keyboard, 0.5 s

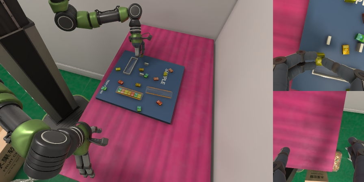R -126 567 142, 17 99 -4, -8 -3 -100, 126, tips 0 -75 146, 12 74 147, -12 74 147. L 52 645 722, 26 96 -2, -21 4 -98, 8, tips 0 14 129, 12 -11 131, -12 -11 131. Base. Camera 716, 3 82 58, 100 -4 0

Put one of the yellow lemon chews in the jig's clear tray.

R> d1 w1 L> a21 f16 w3 i1 e4 j9 x8
